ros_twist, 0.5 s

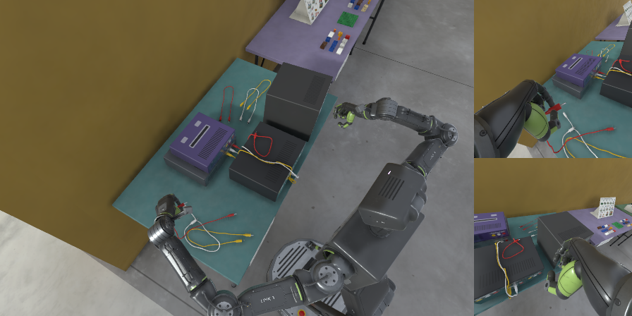R 380 -337 414, 21 37 -91, 87 -50 -1, 11, tips 17 29 106, 17 66 108, 6 44 74, -10 40 66, -21 39 59. L 581 375 346, -1 -38 -92, -96 25 -9, 1, tips 18 -34 106, 19 -55 109, 7 -45 63, -10 -43 56, -22 -42 51. Base. Camera 138 497 1391, 37 -36 -86, -70 -71 0

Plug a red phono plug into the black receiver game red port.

right_twist: {linear: {x: 0.000, y: 0.000, z: 0.000}, angular: {x: 0.00, y: 0.00, z: 0.00}}
right_gripper: {position: 0.011}
right_thumb: {thumb_x: 0.000, thumb_y: 0.000, thumb_z: 0.000}
right_index: {index_x: 0.000, index_y: 0.000, index_z: 0.000}
right_middle: {middle_x: 0.000, middle_y: 0.000, middle_z: 0.000}
right_ring: {ring_x: 0.000, ring_y: 0.000, ring_z: 0.000}
right_little: {little_x: 0.000, little_y: 0.000, little_z: 0.000}
left_twist: {linear: {x: 0.000, y: -0.002, z: 0.000}, angular: {x: 0.00, y: 0.00, z: 0.00}}
left_gripper: {position: 0.000}
left_thumb: {thumb_x: 0.000, thumb_y: 0.000, thumb_z: 0.000}
left_index: {index_x: 0.000, index_y: 0.000, index_z: 0.000}
left_middle: {middle_x: 0.000, middle_y: 0.000, middle_z: 0.000}
left_ring: {ring_x: 0.000, ring_y: 0.000, ring_z: 0.000}
left_little: {little_x: 0.000, little_y: 0.000, little_z: 0.000}
cmd_vel: {linear: {x: 0.000, y: 0.000}, angular: {z: 0.000}}
